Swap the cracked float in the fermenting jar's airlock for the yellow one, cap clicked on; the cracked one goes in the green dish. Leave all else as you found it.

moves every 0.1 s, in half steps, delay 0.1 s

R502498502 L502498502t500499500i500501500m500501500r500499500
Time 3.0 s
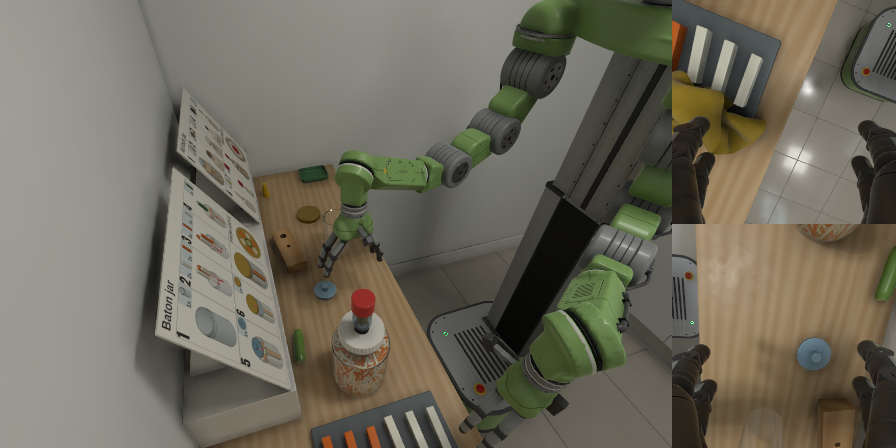C541 R509669403497600492409494460126t518426647i518574647m482574647r482426647e574628449 L571669312489599505580506560126t518574647i518426647m482426647r482574647e631625363

R504488501499490504500t500506500i500494500m500494500r500506500 L496490510498510502500t500494500i500506500m500506500r500494500
R510472500497476508500t500512500i500489500m500489500r500511500 L489476518493524507500t500488500i500512500m500512500r500488500
R514458500496464512500t500511500i500489500m500489500r500511500 L481460529490536511500t500489500i500511500m500511500r500489500
R516450499498456514500t500509499i500490499m500490499r500510499 L475448540488544512500t500491500i500511500m500511500r500489500
R517448497499450516500t500506500i500489500m500489500r500511500 L472442544484550511500t500494500i500511500m500511500r500489500e499500518
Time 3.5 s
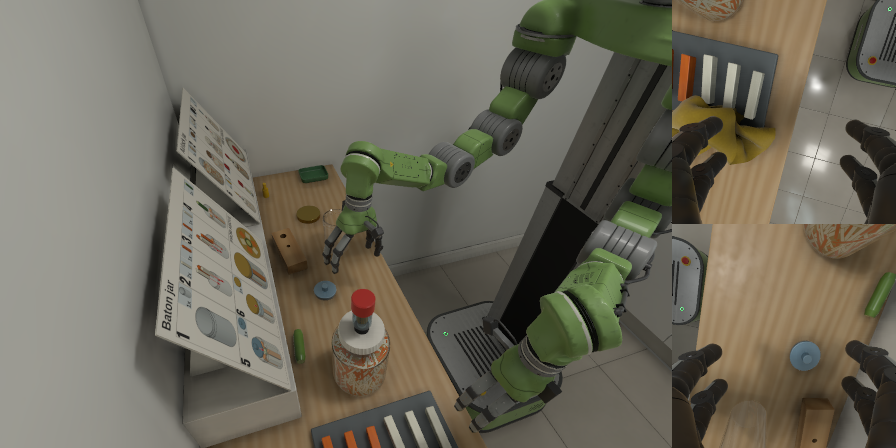C541 R511662402491599488421486440105t518439647i518560647m482560647r482440647e576628450 L567662317484599501591514538105t518560647i518440647m482440647r482560647e632624366

R515448496499444520500t500505500i500489500m500489500r500511500 L470442544480556513500t500495500i500511500m500511500r500489500e497508518
R515448496500440522500t500505500i500488500m500488500r500512500 L470442544478560512500t500495500i500511500m500511500r500489500e493510515
R515448496502438523500t500507500i500489500m500489500r500511500 L470442544478562512500t500493500i500511500m500511500r500489500e492506513
R515448496504436525500t500508500i500489500m500489500r500511500 L470444544474564510500t500492500i500511500m500511500r500489500e490506512
R515448496506436527500t500508500i500488500m500488500r500512500 L470442544472564509500t500492500i500511500m500511500r500488500e489504514
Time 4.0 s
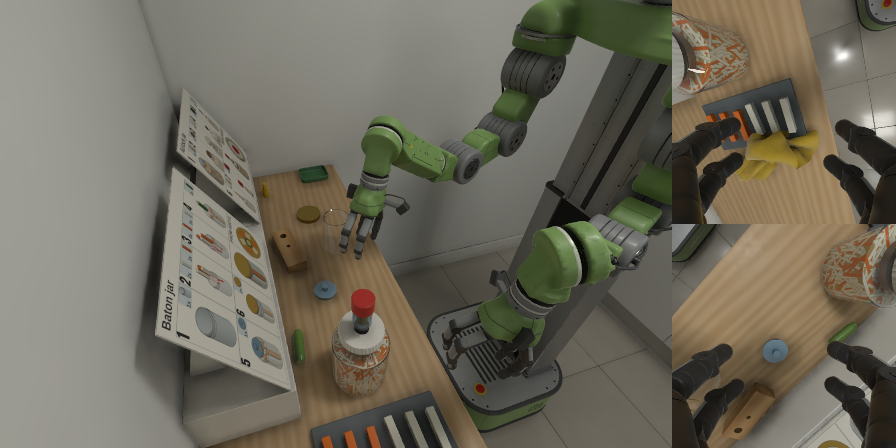C541 R514648400479596481469475408078t518450647i518543647m482543647r482457647e582626451 L559647328471596493594527480077t518550647i518457647m482457647r482543647e631626371

R517448497508436528500t500509500i500488500m500488500r500512500 L474442546470564509500t500491500i500505500m500505500r500495500e489504514
R517448497509438528500t500509500i500488500m500488500r500512500 L480442549468562509500t500491500i500505500m500505500r500495500e493502517
R517448497509440528500t500509500i500488500m500488500r500512500 L485442550466560507500t500492500i500504500m500504500r500497500e497498518
R515448496512442526500t500511500i500488500m500488500r500512500e508494503 L489442551469556503500t500500499m500503499e495492517
R515448496514446523500t500512500i500494500m500494500r500506500e499500496 L493444554472552499500t500490498i500517496m500517496r500482496e491486515
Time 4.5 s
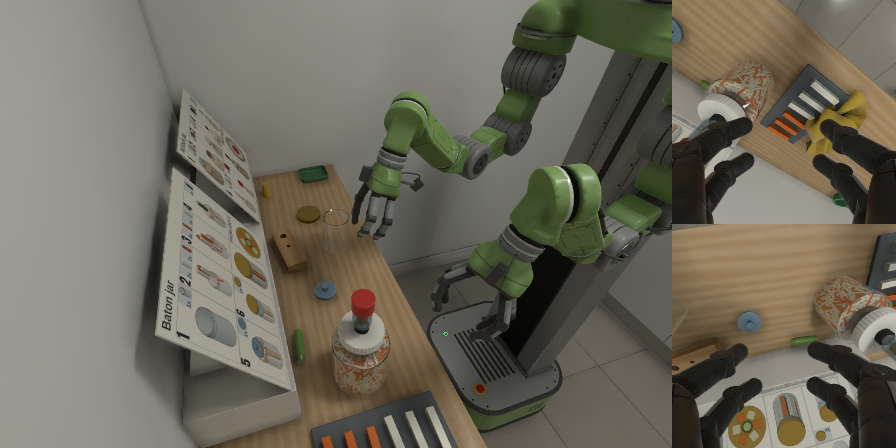C541 R518634399468591474530483406045t518464647i518525647m482525647r482475647e587624452 L553631340459590485566518427058t518539647i518465647m482465647r482535647e630626376

R515448496515452517500t500512500i500495500m500495500r500505500e493500491 L497444554476550496500t500497500i500501500m500501500r500499500e489476514
R511450496516458513500t500509500i500499500m500499500r500501500e489494490 L500450549479544492500t500498500i500501500m500500501r500499500e492470513
R511456496514462511500t500508497i500484495m500484495r500516495e490492488 L504462539483536493500t500500501i500493502m500493502r500508502e492476511
R509470495511474506500t500502500i500498500m500498500r500502500 L504476525488524496500i500496500r500504500e493490505
Rt500504499i500495498m500495498r500505498 L504490511496512499500i500497500r500503500
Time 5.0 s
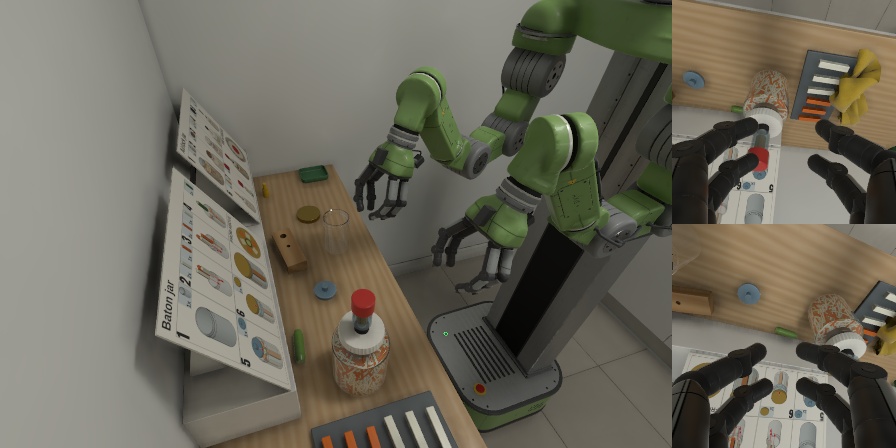C541 R520623397467590473562499422019t518479645i518514645m482514645r482486645e584621449 L552620351458589484536500407050t518534647i518468647m482467647r482533647e628621379

Rt500514496i500485494m500485494r500515494 L501496504
R502500502500500500500t500501501i500504501m500504501r500496501 L502500502
hold
Ri500512504m500512504r500488504
R503498505
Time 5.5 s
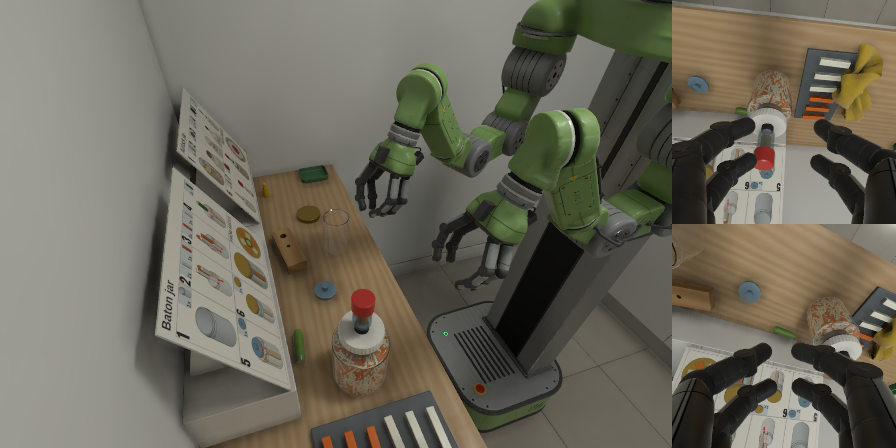C541 R520623397467590473563500422021t518480647i518518646m482518646r482482646e584620448 L552620351457589485535500406051t518534647i518466647m482467647r482534647e628621379

L506498503
R503498505
hold
hold
hold
B503497502
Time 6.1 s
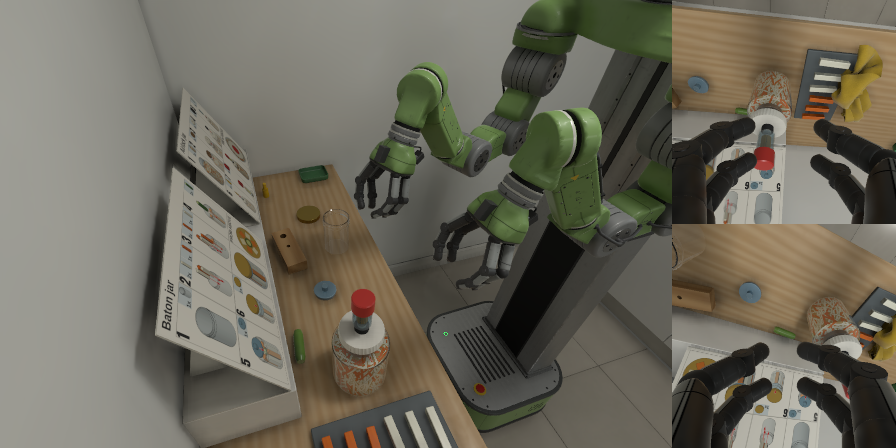C541 R521622398467590473563500422024t518480647i518520646m482520647r482480647e584620449 L553620351457589485535500406051t518534647i518466647m482467647r482534647e629621379

B511488506
L499498504498500498500 B521476512
R492502509 L492500509498500498500 B530466518
B537460522
B540457523
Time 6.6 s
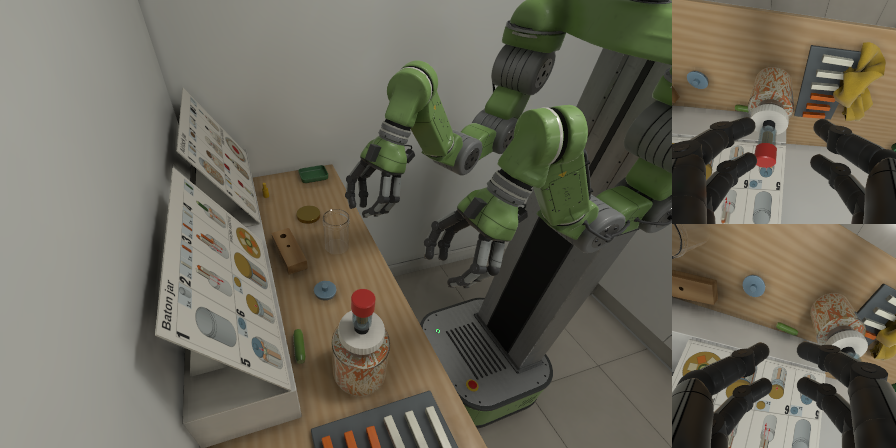C541 R511622399468590472566500425024t518480647i518520646m482520647r482480647e568620454 L545620354458589483538500408051t518534647i518466647m482467647r482534647e616620387

B539459522
B533464519
B525473515
B515484509
hold
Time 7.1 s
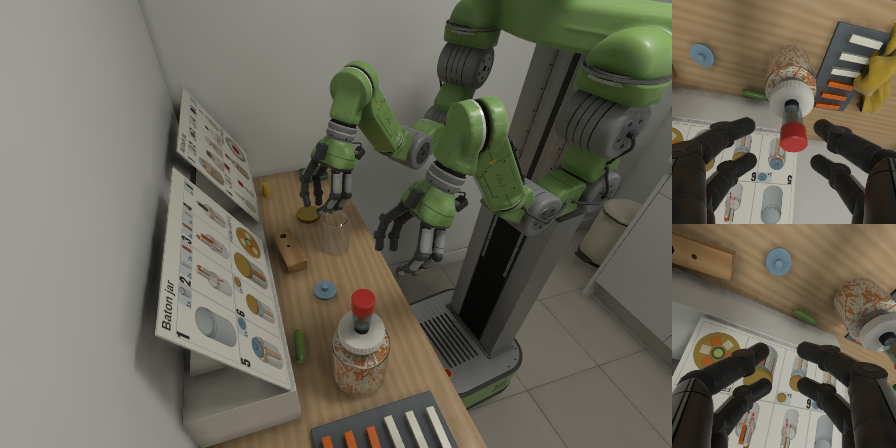C541 R490623402471591469571499430024t518480647i518520646m482520647r482480647e548620459 L527620360460589480545499411051t518534647i518466647m482466647r482534647e601620395

hold
hold
hold
hold
hold
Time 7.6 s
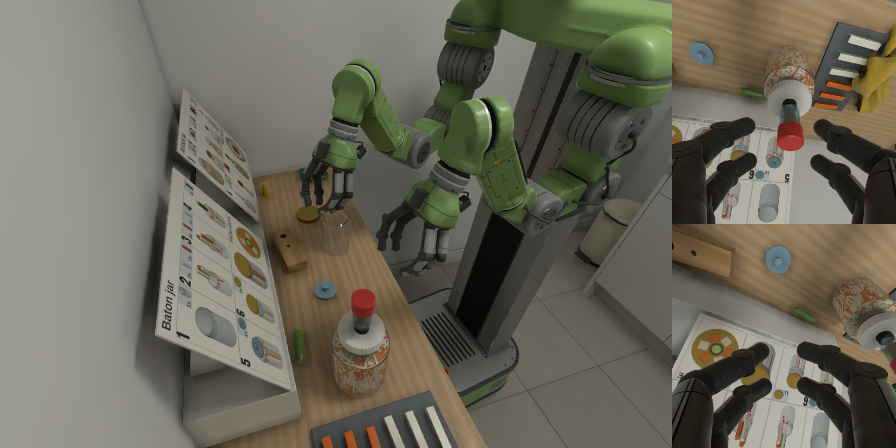C541 R492622401470590470571500430024t518480647i518520646m482520647r482480647e548620459 L529620358460589480545500411051t518534647i518466647m482466647r482534647e600620395

hold
hold
hold
hold
L490508491t500499500i500501500m500501500r500499500
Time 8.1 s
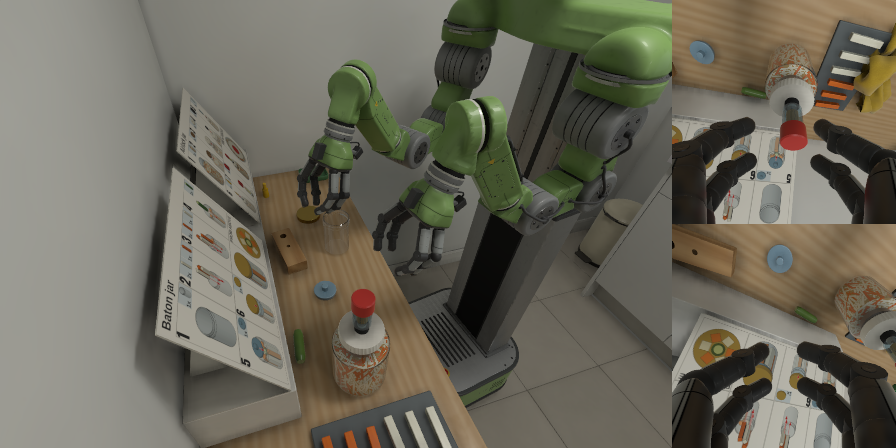C541 R491622401470590470571500430024t518480647i518520646m482520647r482480647e548620459 L528620359460589480545500411051t518534647i518466647m482466647r482534647e600620395

L474520480501498498500
L457532467501498496500
L448542458504496495500e458510473
L451548461e469508479
L461546470501498498500e479510486
